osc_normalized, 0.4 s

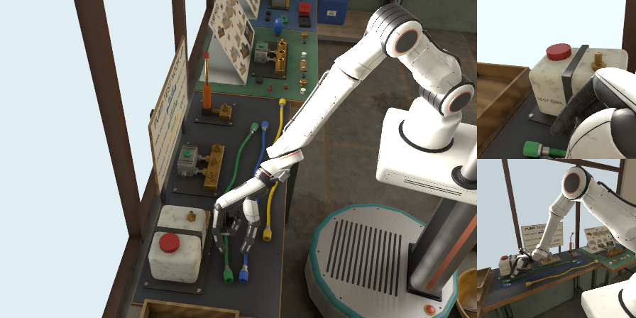R 526 545 70, -21 66 -73, 95 30 0, 18, tips 22 39 176, 22 95 178, 9 62 106, -14 57 93, -30 55 85. Camera 352 1202 1115, 18 -67 -72, -95 -30 4

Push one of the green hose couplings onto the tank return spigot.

[-0.015, -0.009, 0.007, -0.028, -0.001, 0.043, 0.73, 0.000, 0.000, 0.000, 0.000, 0.000, 0.000, 0.000, 0.000, 0.000, 0.000, 0.000, 0.000, 0.000, 0.000, 0.000]
